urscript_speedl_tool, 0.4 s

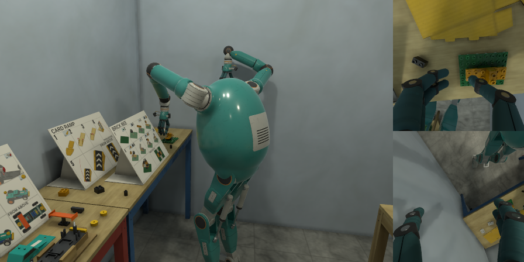R 222 187 2027, -1 100 -1, -65 -1 -76, 126, tips 0 -75 146, 12 74 147, -12 74 147. L -209 492 1815, -2 100 -2, 36 3 93, 36, tips 0 27 146, 12 -26 147, -12 -26 146. Base. Camera 568, 0 26 97, 100 -2 0

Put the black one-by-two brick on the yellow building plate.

speedl(in_tool([0.000, 0.000, 0.000, 0.00, 0.00, 0.00]), a=5) # right
rq_move(0) # right
set_thumb([0.000, 0.000, 0.000]) # right
set_index([0.000, 0.000, 0.000]) # right
set_middle([0.000, 0.000, 0.000]) # right
speedl(in_tool([0.005, -0.189, 0.033, -0.06, 0.00, 0.37]), a=5) # left
rq_move(170) # left
set_thumb([0.000, 0.000, 0.000]) # left
set_index([0.000, 0.000, 0.000]) # left
set_middle([0.000, 0.000, 0.000]) # left
set_base([0.000, 0.000, 0.000])
